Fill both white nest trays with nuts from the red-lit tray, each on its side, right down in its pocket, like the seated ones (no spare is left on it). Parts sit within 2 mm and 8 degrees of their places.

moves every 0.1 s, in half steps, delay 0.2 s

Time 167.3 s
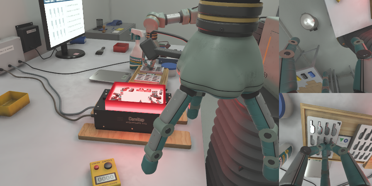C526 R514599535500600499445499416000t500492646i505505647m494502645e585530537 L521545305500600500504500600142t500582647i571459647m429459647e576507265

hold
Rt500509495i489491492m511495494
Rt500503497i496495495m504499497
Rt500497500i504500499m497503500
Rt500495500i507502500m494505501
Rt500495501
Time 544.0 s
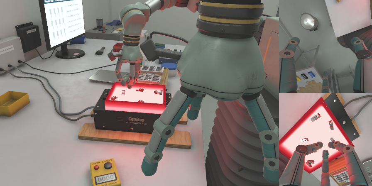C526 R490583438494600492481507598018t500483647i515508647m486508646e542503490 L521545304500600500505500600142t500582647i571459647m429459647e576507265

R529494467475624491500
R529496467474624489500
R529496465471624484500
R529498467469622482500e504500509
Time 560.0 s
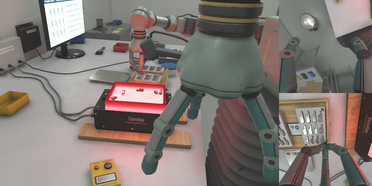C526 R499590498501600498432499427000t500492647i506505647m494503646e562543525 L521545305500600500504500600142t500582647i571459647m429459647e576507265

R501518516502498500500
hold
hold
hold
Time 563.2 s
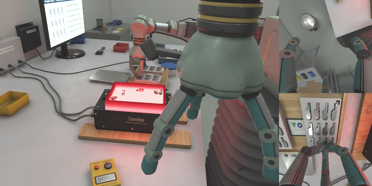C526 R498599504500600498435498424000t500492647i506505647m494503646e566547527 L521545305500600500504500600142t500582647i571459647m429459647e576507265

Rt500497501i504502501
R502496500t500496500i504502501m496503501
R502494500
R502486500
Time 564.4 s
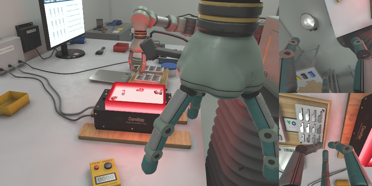C526 R500588490500600494447495415018t500483646i514508647m485508647e562542524 L521545305500600500504500600142t500582647i571459647m429459647e576507265

R522478335483448503500
R522482335483448505500
R522486335483448505500
R523490343482450507500
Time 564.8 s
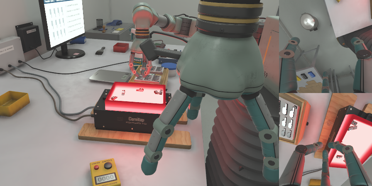C526 R502583463502599487473488404018t500483646i514508647m485508647e552542516 L521545305500600500504500600142t500582647i571459647m429459647e576507265

R520494357484456507500
R517498383487464506500
R514502409489472504500
R510504437493480505500
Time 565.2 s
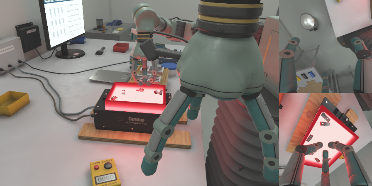C526 R505581437503598479501479402018t500483646i514508647m485508647e542545504 L521545304500600500505500600142t500582647i571459647m429459647e576507265

R507504463495488503500
R506504481
hold
R502500498498498500500
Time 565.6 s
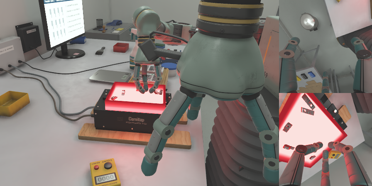C526 R506582424504597475515475404018t500483646i514508647m485508647e538547496 L521545304500600500504500600142t500582647i571459647m429459647e576507265

hold
hold
hold
hold
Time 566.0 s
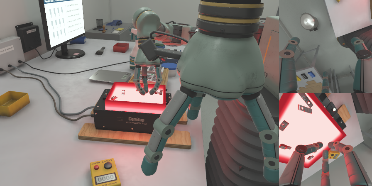C526 R507582423505597474516474405018t500483646i514508647m485508647e538547496 L521545304500600500505500600142t500582647i571459647m429459647e576507265

hold
R501498504
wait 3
Ri501501500
Rt500486504i513507503m488507503
Rt500455505i540523504m460523504
Rt500426491i562536494m438536494
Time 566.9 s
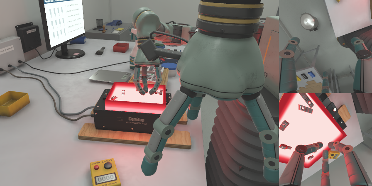C526 R506582423505597474516474405018t500483646i514508647m485508647e538547496 L521545304500600500504500600142t500582647i571459647m429459647e576507265

Rt500426479i561535485m439536485
Rt500451477i548528476m452528476
Rt500477485
Rt500492493m487507489
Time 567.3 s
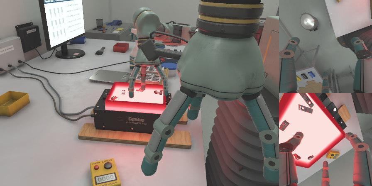C526 R506582423505597474516474405142t500414643i569540647m431540647e538547496 L521545304500600500504500600142t500582647i571459647m429459647e576507265

hold
Rt500494494
hold
R506498503500498502500
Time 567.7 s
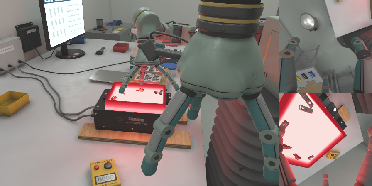C526 R506582423505597474516474405142t500392629i594554630m406554629e538547496 L521545304500600500504500600142t500582647i571459647m429459647e576507265

R517498509502484502500
R531498516502466500500
R546496523502446500500
R558496528500434500500
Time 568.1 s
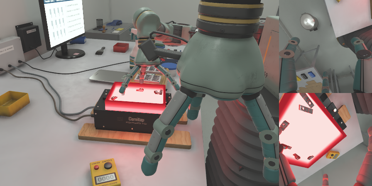C526 R507583423505597475518474405142t500391627i594554630m405554629e538547496 L521545304500600500504500600142t500582647i571459647m429459647e576507265

R556498527500436500500
R546498523498446500500
R531498516498462498500
R520498510498478498500
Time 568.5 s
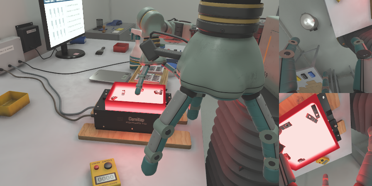C526 R515582427512597478548475416142t500391627i594554630m405554629e540544500 L521545304500600500504500600142t500582647i571459647m429459647e576507265

R511498506
R507498504500496500500
hold
hold
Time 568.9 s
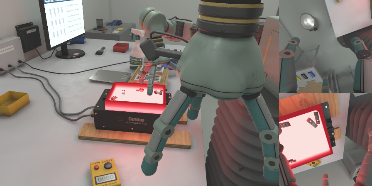C526 R519582429516597480561474425142t500391627i594554630m405554629e541543501 L521545304500600500504500600142t500582647i571459647m429459647e576507265

hold
R502516502
R501532504
R501538504
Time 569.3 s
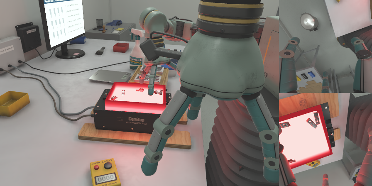C526 R519583429516597480562474426142t500391627i594554630m405554629e541543502 L521545304500600500504500600142t500582647i571459647m429459647e576507265

R502532502
R502522502
hold
R502506502
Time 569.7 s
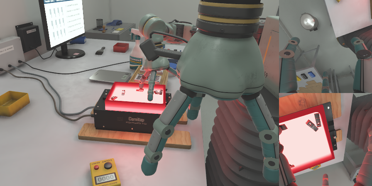C526 R519588429517597480561474426142t500391627i594554630m405554629e541546502 L521545304500600500504500600142t500582647i571459647m429459647e576507265

R504504501t500501500
R504502499
R507502497
R514502489
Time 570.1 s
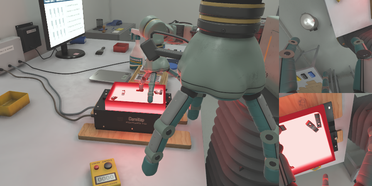C526 R519589429515597481562475425142t500391627i594554630m405554629e541547502 L521545304500600500504500600142t500582647i571459647m429459647e576507265

R520502481
R525500476
R525500474
R526500472
